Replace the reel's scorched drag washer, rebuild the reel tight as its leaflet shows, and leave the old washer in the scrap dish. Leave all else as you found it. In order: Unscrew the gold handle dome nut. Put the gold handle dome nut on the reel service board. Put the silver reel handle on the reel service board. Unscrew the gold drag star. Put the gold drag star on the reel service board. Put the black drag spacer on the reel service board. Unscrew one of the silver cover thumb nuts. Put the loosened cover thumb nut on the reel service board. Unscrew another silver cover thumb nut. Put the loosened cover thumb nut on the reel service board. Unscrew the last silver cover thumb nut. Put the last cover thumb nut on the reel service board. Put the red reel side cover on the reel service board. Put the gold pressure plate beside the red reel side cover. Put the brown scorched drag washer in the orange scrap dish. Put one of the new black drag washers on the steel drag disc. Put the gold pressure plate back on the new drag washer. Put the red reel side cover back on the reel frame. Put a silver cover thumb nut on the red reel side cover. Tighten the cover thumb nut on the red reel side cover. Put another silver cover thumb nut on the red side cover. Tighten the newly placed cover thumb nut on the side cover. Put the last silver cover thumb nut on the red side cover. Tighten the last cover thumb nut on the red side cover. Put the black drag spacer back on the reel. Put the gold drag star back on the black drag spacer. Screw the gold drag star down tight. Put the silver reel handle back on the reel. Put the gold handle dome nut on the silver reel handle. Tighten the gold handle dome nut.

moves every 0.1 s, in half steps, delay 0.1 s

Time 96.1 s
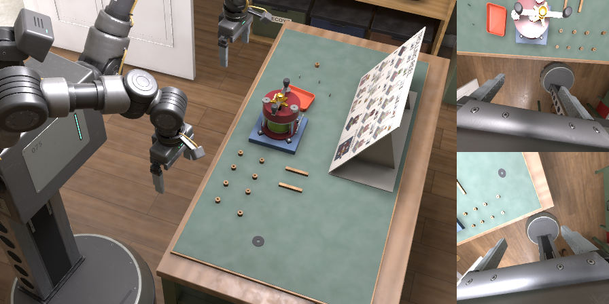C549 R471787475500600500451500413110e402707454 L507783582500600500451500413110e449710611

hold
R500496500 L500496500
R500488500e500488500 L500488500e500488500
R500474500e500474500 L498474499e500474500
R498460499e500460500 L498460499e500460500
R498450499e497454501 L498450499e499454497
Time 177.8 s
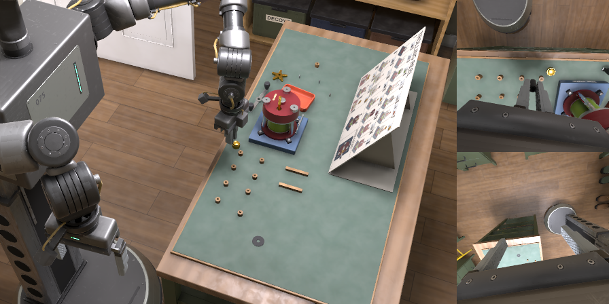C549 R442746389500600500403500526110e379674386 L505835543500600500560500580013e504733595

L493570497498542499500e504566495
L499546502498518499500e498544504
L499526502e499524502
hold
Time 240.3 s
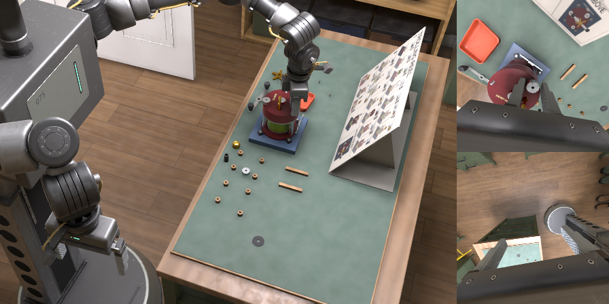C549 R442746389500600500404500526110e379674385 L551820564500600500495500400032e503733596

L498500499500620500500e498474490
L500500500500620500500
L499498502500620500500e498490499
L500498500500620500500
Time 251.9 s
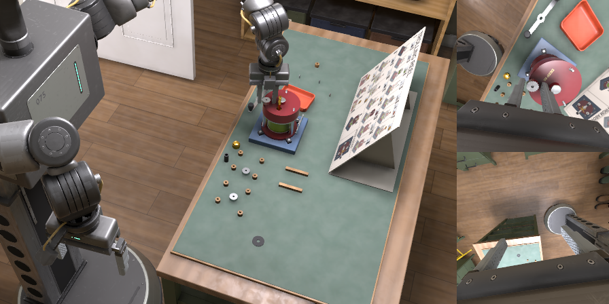C549 R442746389500600500403500526110e379674385 L531820572500600500600500502032e495725613

hold
hold
L500498500500500500481
hold
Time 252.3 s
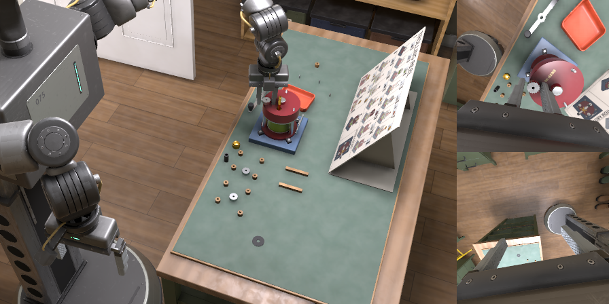C549 R442746389500600500403500526110e379674385 L531821572500600500600500502028e495725613

hold
hold
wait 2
L498500499500452500500
L498500499500402500500
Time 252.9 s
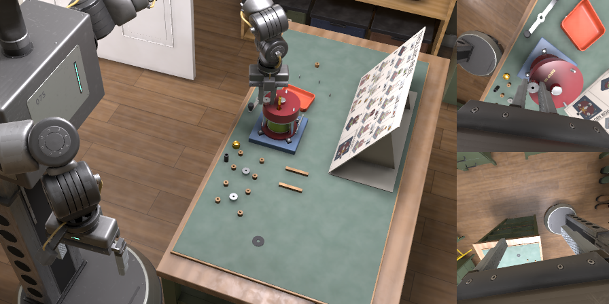C549 R442746389500600500403500526110e379674385 L531821572500600500600500502022e495725613

L498500499500374500500
L498500499500370500500e499512506
L498500499500370500500
L500500500500372500500
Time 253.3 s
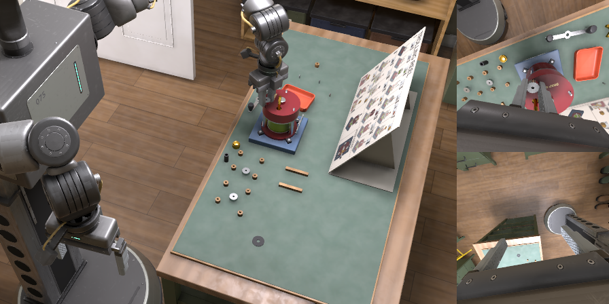C549 R442746389500600500403500526110e379674385 L531821572500600500572500570022e495728614

L500500500500370500500
L500500500500372500500e500512504
L500500500500370500500
L500500500500372500500e499490497
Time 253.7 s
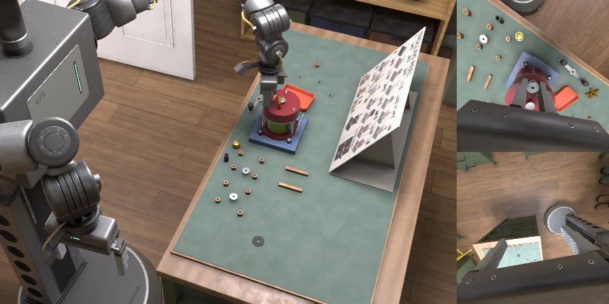C549 R442745389500600500404500526110e379674385 L531821571500600500480500598022e495732616

L500500500500372500500
L500500500500372500500
L500500500500370500500e500500500
L500500500500372500500
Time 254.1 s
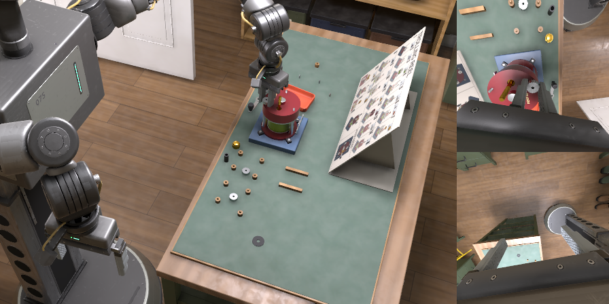C549 R442746389500600500403500526110e379674385 L531821571500600500411500547022e495731616

L500500500500372500500e500498500
L500500500500372500500
L500500500500370500500e500494500
L500500500500372500500
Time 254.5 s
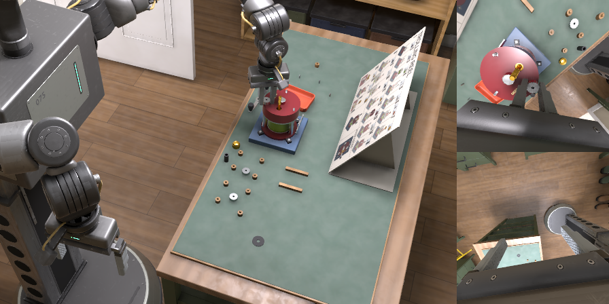C549 R442746389500600500403500526110e379674385 L531820571500600500404500472022e495731616

L498500499500370500500e500500500
L498500499500370500500e499500502
L498500499500372500500e498492499
L498500499500380500511
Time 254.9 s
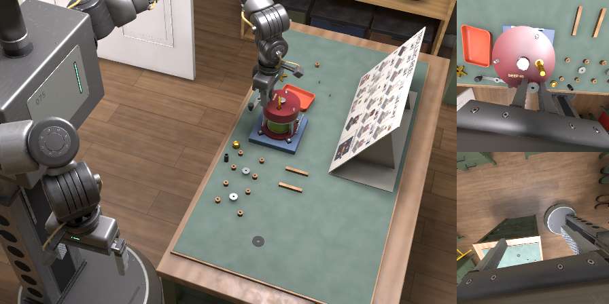C549 R442746389500600500403500526110e379674385 L531820571500600500472500404022e495731615

L498500499500420500500
hold
hold
hold
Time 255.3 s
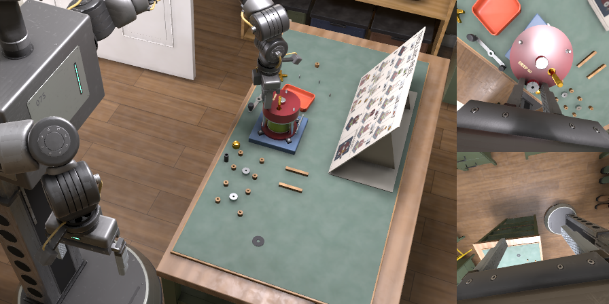C549 R442745389500600500403500526110e379675386 L531821571500600500518500402033e495731615

hold
L500500500500548500500
L500500500500598500500e500484496
L500498500500626500500
L499498502500628500500
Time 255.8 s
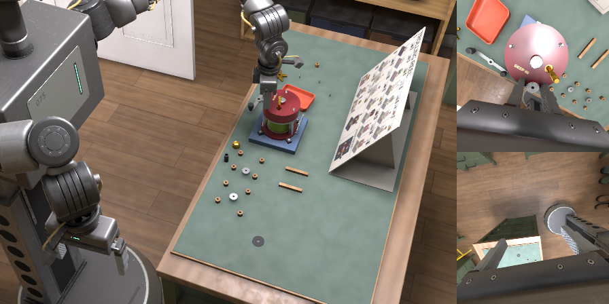C549 R442746389500600500403500526110e379675386 L531821571500600500487500401033e495730615

L500500500500628500500
L499500502500628500500e500486496
L500500500500628500500
L500500500500628500500
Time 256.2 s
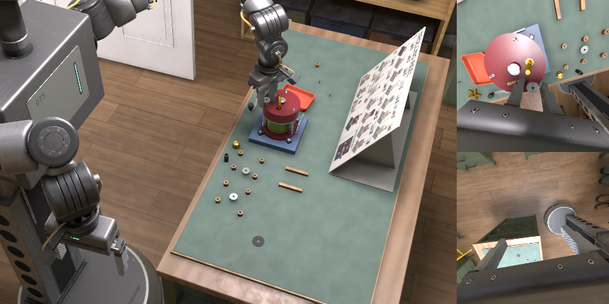C549 R442746389500600500404500526110e379674385 L531820572500600500410500457033e495727614

L498500499500628500500
L500498500500628500500
L500498500500628500500
L500500500500628500500e501508503
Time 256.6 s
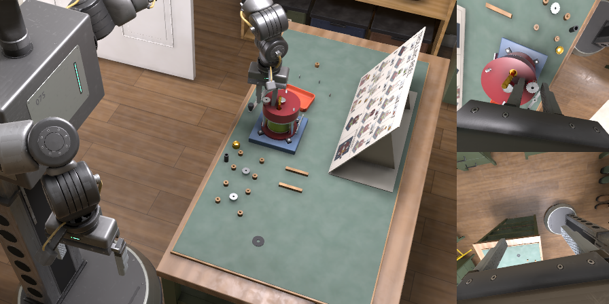C549 R442746389500600500403500526110e379674385 L531820571500600500405500531033e495726614

L500500500500628500500
L499502502500628500500
L500500500499628497500
L500500500498628499500e499502502
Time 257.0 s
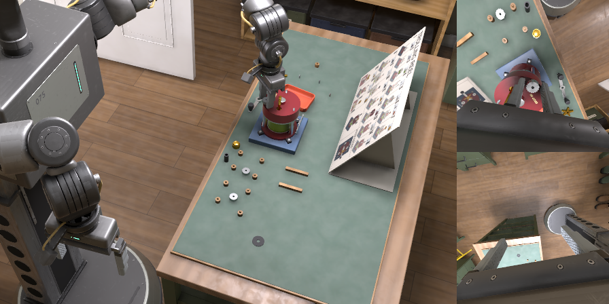C549 R442746389500600500403500526110e379674385 L531821572500600500474500597033e495726614

L500498500500628500500
L500500500500628500500e500502500
L500500500501628498500
L499500502500628500500
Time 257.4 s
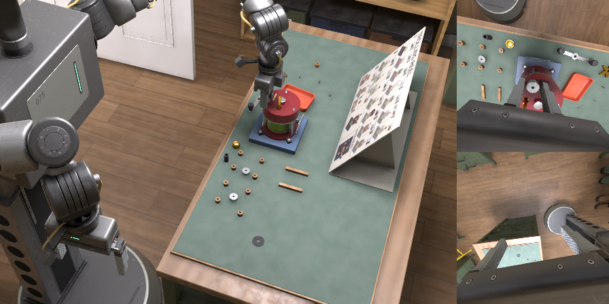C549 R442746389500600500403500526110e379674385 L531820571500600500549500587033e495726614

L500498500500628500500e500500500
L500498500500628500500
L498500499500628500500
L500500500500628500500
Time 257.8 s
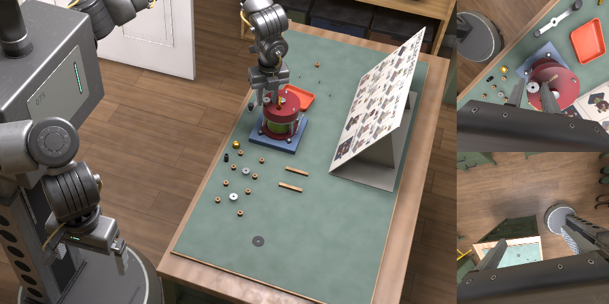C549 R442746389500600500403500526110e379674385 L531820572500600500600500507033e495725613

L500500500500628500500e500508504
L500500500500620500480
L499500502500578500500
L500500500500534500500
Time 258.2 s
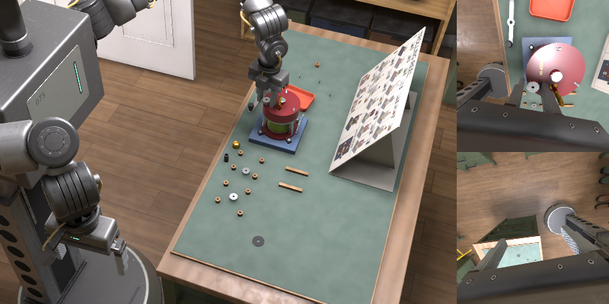C549 R442746389500600500404500526110e379674385 L531820571500600500577500437033e495726614

hold
hold
hold
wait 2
L500500500500452500500
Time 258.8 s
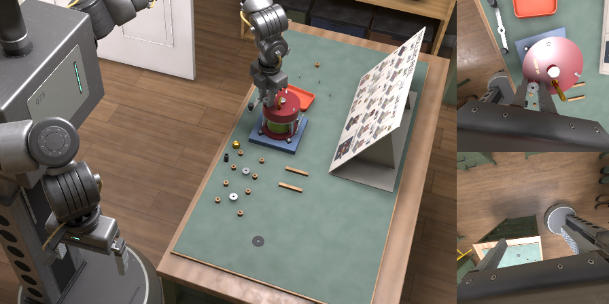C549 R442746389500600500403500526110e379674385 L531820571500600500567500426022e495726614

L500500500500402500500
L500500500500374500500
L500500500500372500500
L500500500500372500500e500512504
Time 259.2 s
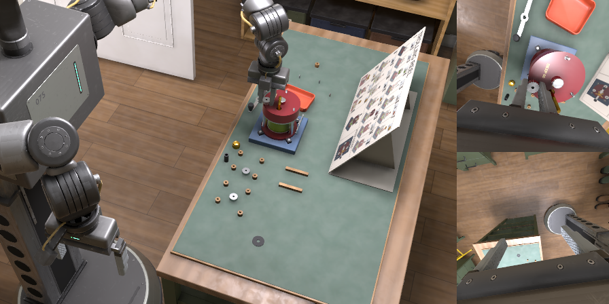C549 R442746389500600500403500526110e379674385 L531820572500600500598500480022e495728614

L500500500500372500500
L500500500500370500500
L500500500500370500500
L500500500498372499500e497494501
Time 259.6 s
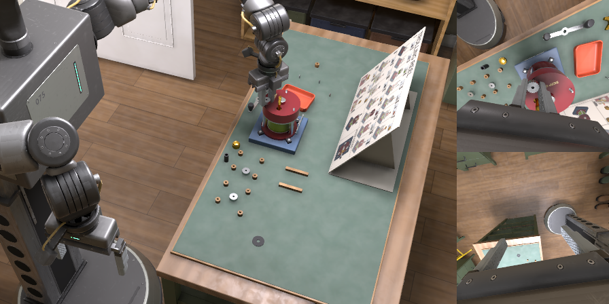C549 R442746389500600500403500526110e379674385 L531820572500600500570500571022e495732615

L500500500498372499500
L500500500500372500500
L500500500499372502500e501506503
L500500500499372502500e500492500
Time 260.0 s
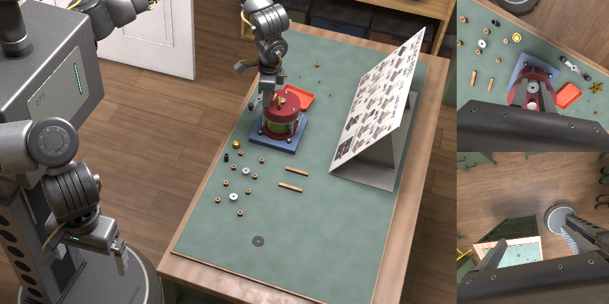C549 R442745389500600500403500526110e379675386 L531820571500600500501500600022e495731616

L500500500500372500500
L500500500500372500500e499504502
L500500500500372500500e499498502
L500500500500372500500e499490497
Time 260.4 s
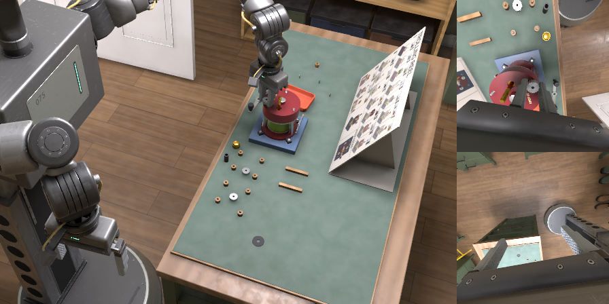C549 R442746389500600500403500526110e379674385 L531820571500600500423500564022e495731616

L500500500500372500500
L500500500500372500500e499500502
L499500502500372500500e499496502
L499500502500372500500
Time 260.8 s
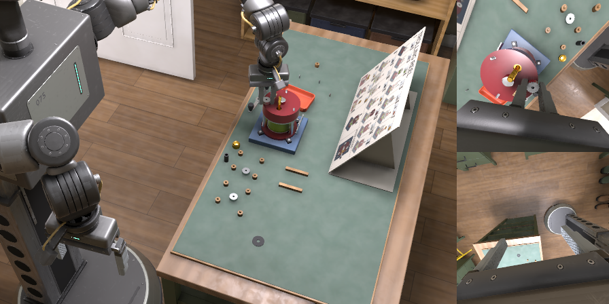C549 R442745389500600500403500526110e379675386 L531820571500600500402500482022e495731615

L499500502500372500500
L500500500500370500500e499500502
L500500500500370500500e500494500
L500500500500372500500
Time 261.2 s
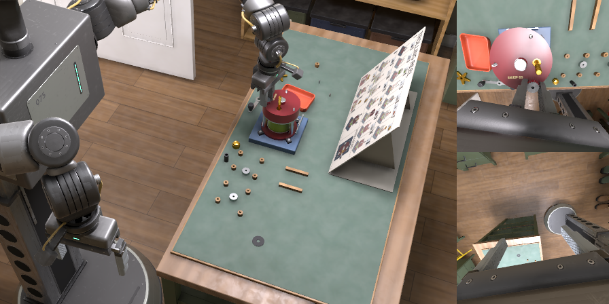C549 R442746389500600500403500526110e379674385 L531820571500600500452500412022e495731615

L500500500500380500510e499504502
L500500500500422500500
L500500500500466500500
L500498500
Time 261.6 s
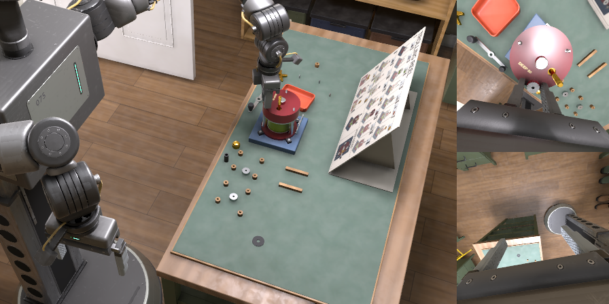C549 R442746389500600500403500526110e379675385 L531820572500600500517500401032e495731615

hold
hold
hold
L498500499500550500500
L500500500500598500500
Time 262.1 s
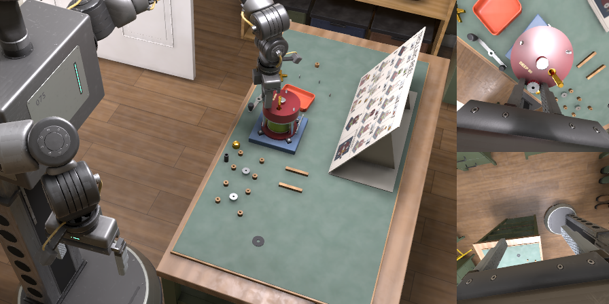C549 R442746389500600500403500526110e379675386 L531820572500600500516500401032e495731616

L500500500500626500500
L500500500500628500500e501482494
L498500499500628500500
L500498500500626500500
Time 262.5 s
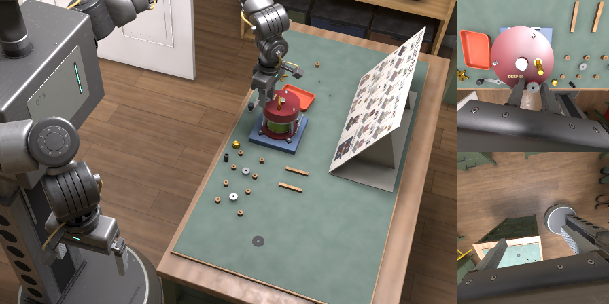C549 R442745389500600500403500526110e379674385 L531820572500600500437500422032e495730615

L499500502500628500500
L500500500500630500500e500486496
L500500500500628500500
L500498500500626500500
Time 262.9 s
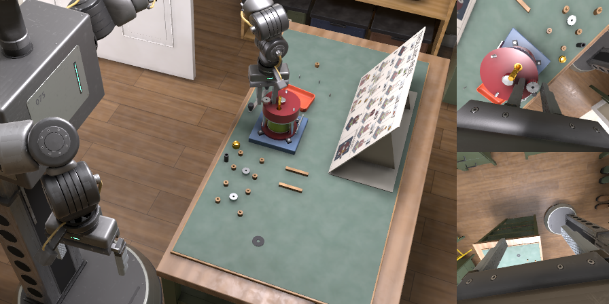C549 R442746389500600500403500526110e379674385 L531820572500600500400500499032e495727614

L500500500500628500500
L500500500498628499500
L498500499500628500500e498504504
L498500499500630500500
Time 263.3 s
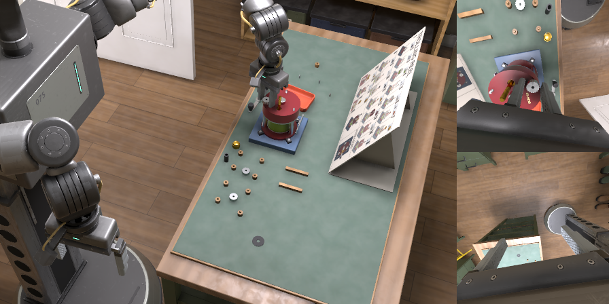C549 R442746389500600500403500526110e379674385 L531820572500600500435500576032e495725613

L500500500500628500500
L502498501498628499500e498500504
L500500500498628499500
L497500501501628498500
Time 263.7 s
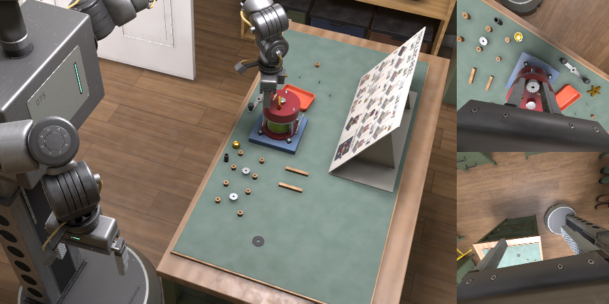C549 R442746389500600500403500526110e379675386 L531820571500600499517501598032e495725613

L500500500501628498500e500498500
L500500500500628500500e501508503
L500500500500628500500
L500500500500628500500
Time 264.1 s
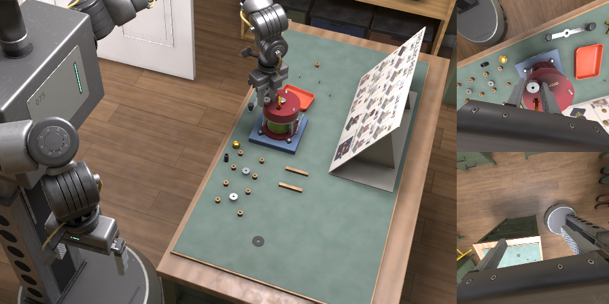C549 R442746389500600500403500526110e379674385 L531820572500600500587500549032e495726614

L500498500500628500500e500500500
L500500500500628500500
L500500500500628500500
L500500500500622500481
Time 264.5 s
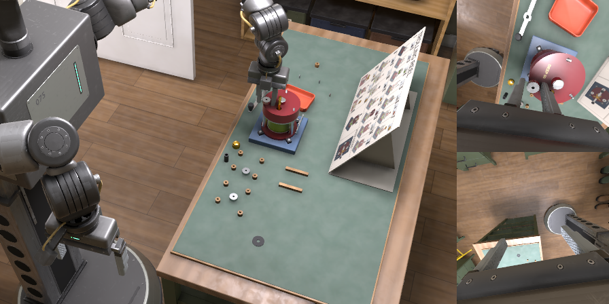C549 R442746389500600500403500526110e379674385 L531820571500600500593500464032e495726614

L498498499500580500500
L498500499500534500500
hold
hold
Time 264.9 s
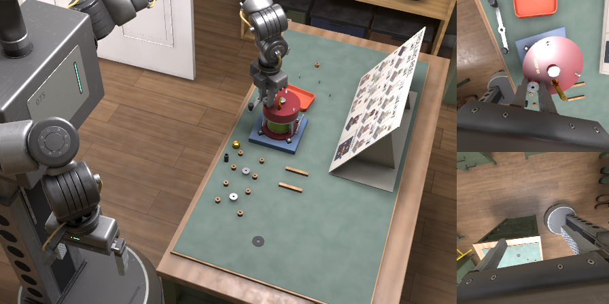C549 R442746389500600500403500526110e379674385 L531820571500600500567500426022e495724613

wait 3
L500500500500450500500
L500500500500402500500
L500500500500374500500e499510506
L499500502500372500500
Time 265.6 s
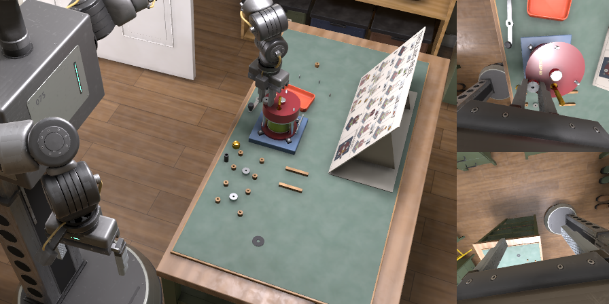C549 R442746389500600500403500526110e379674385 L531820571500600500587500450022e495726614

L499500502500374500500
L499500502500374500500
L499500502500372500500
L499500502500370500500e499512506
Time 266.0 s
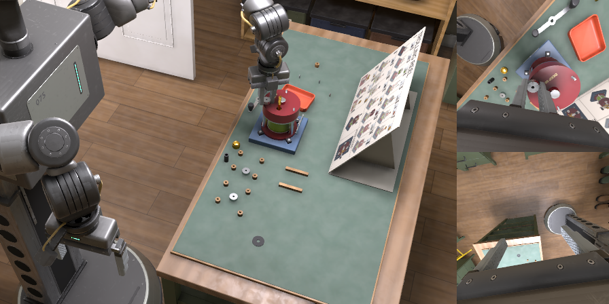C549 R442746389500600500403500526110e379674385 L531820571500600500594500534022e495729615

L499500502500370500500
L497500501500372500500
L498500499500374500500e500498500
L498500499500372500500e499490497
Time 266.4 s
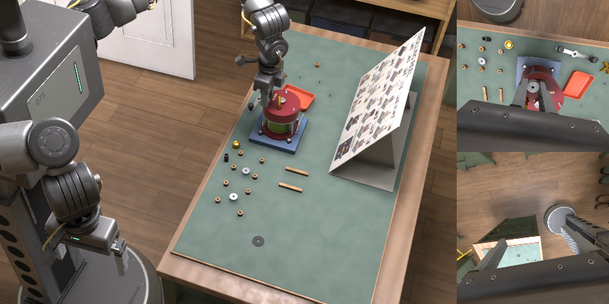C549 R442746389500600500404500526110e379674385 L531820571500600500523500597022e495731616

L498500499500372500500
L498500499499372502500e500502500
L498500499499372502500e501494498
L498500499500370500500
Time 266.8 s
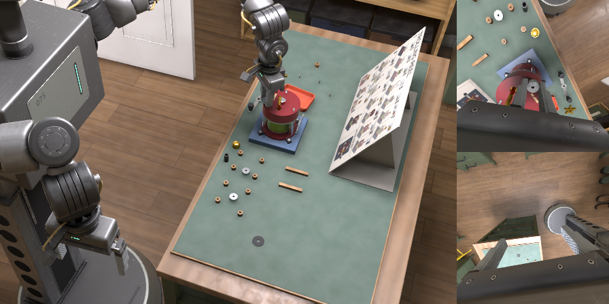C549 R442745389500600500403500526110e379674385 L531820572500600500440500580022e495730615

L498500499500372500500
L498500499500372500500e499500502
L498500499500372500500e499494502
L498500499500372500500
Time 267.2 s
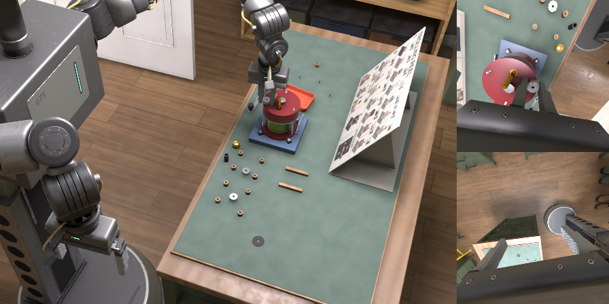C549 R442746389500600500403500526110e379674385 L531820572500600500400500504022e495730615

L498500499500372500500e499502502
L500500500498372499500e498492499
L500500500498372499500
L500500500500372500500
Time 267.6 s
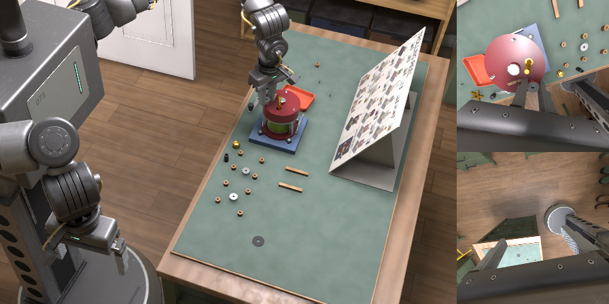C549 R442746389500600500403500526110e379674385 L531820572500600500426500433022e495730615

L500500500499370502500
L500500500500382500511e500510504
L500500500500422500500
L500500500500466500500
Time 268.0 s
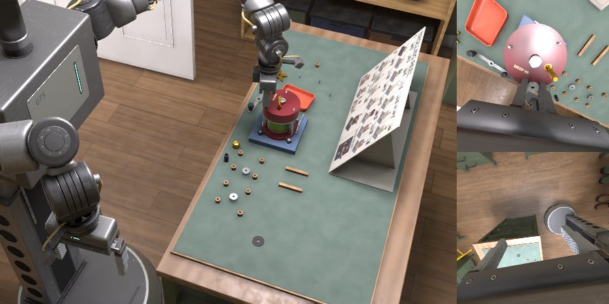C549 R442746389500600500404500526110e379674385 L531820571500600500503500400022e495732616

hold
hold
hold
L500500500498550499500
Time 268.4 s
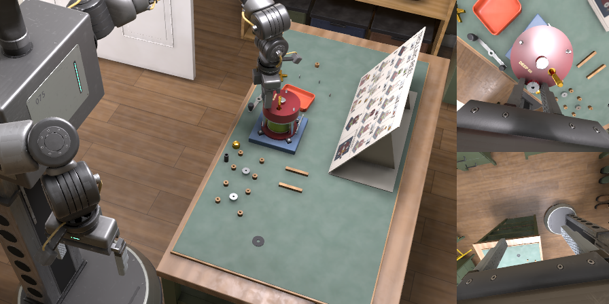C549 R442746389500600500403500526110e379674385 L531820571500600500518500402033e495733616

L500500500498598499500e498488499
L500500500500624500500
L500498500500628500500
L500498500500628500500
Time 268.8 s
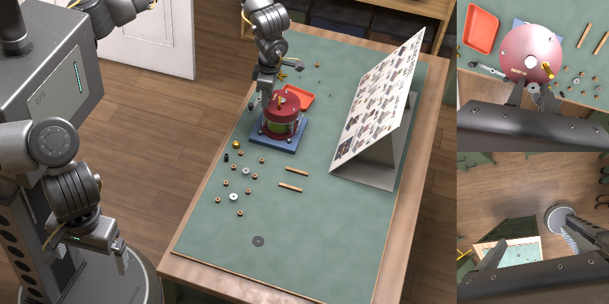C549 R442746389500600500403500526110e379674385 L531820572500600500465500406033e495731616

L500500500501628498500e500486496
L500500500501628498500
L500500500500626500500e501484494
L498500499500628500500
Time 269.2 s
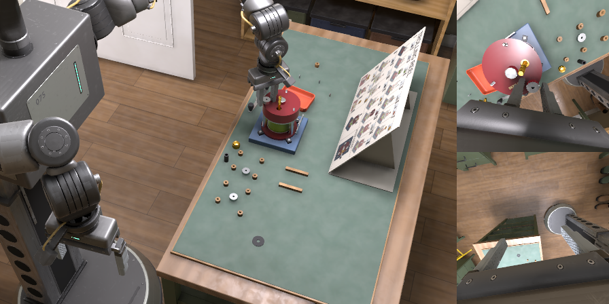C549 R442746389500600500403500526110e379674385 L531820571500600500406500467033e495729615

L498500499500628500500e499480493
L500500500500628500500
L500498500500628500500e500500500
L500498500500626500500
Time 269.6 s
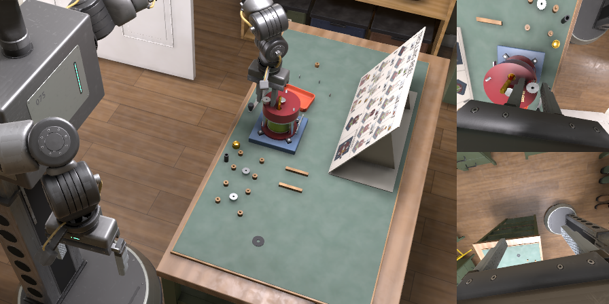C549 R442746389500600500403500526110e379675385 L531820571500600500414500552033e495725613

L499500502500626500500
L500500500501628498500e499500502
L500500500499628497500
L500500500500628500500
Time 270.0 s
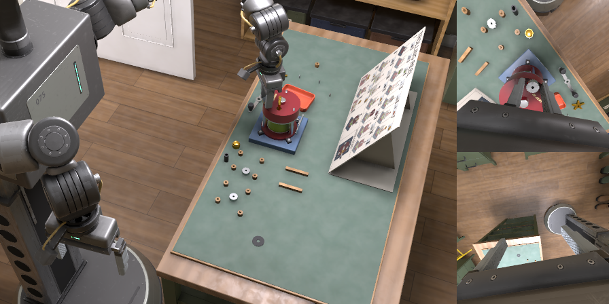C549 R442746389500600500403500526110e379674385 L531820571500600500484500599033e495726614

L500500500500628500500e500502500
L500500500500628500500
L499500502500628500500
L500498500500628500500e500500500
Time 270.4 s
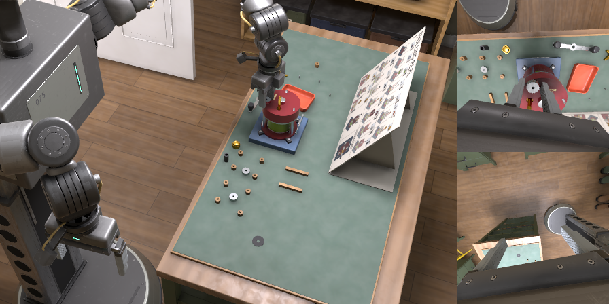C549 R442746389500600500403500526110e379674385 L531820572500600500574500567033e495726614

L498500499500628500500
L500500500500626500500
L501498498500626500500e499500502
L500500500500628500500
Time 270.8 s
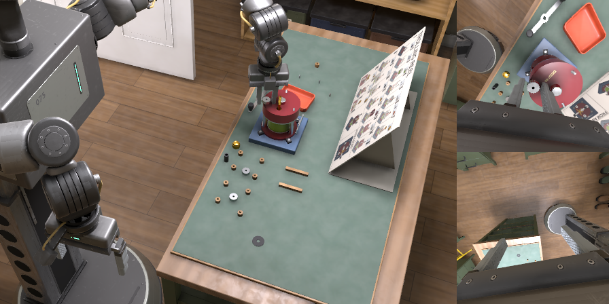C549 R442746389500600500403500526110e379674385 L531820571500600500599500486033e495726614

L499502502500620500480
L500500500500580500500
L500500500500534500500
hold
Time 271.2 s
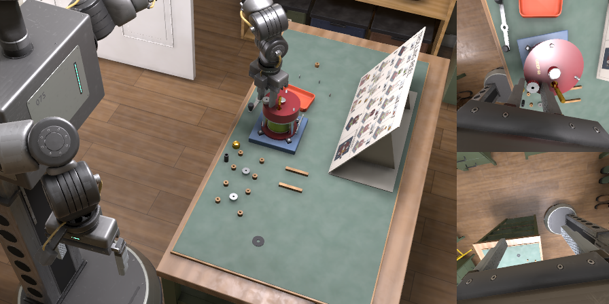C549 R442746389500600500403500526110e379675385 L531820572500600500570500429027e495725613

hold
hold
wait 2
L500500500500450500500
L500498500500402500500
